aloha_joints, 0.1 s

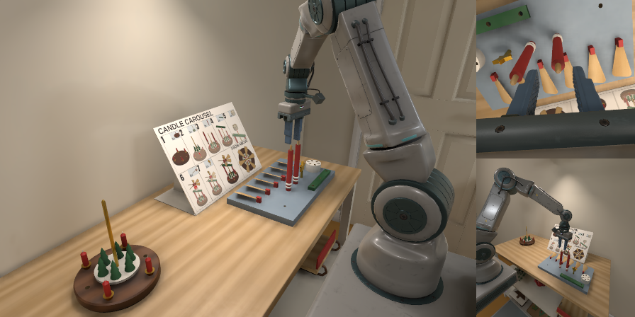R joints 6 25 -43 104 20 59 -45, 427 -304 214, 1 0 -100, 20 98 0, 37. Torso joints 545. Base. Camera 58 556 544, 51 -76 -40, -83 -56 -1
[0.104, 0.435, -0.753, 1.816, 0.347, 1.022, -0.794, 0.34, 0.545, 0.000, 0.000, 0.000]

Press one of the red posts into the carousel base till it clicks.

[0.105, 0.440, -0.749, 1.822, 0.352, 1.011, -0.796, 0.34, 0.545, 0.000, 0.000, 0.000]
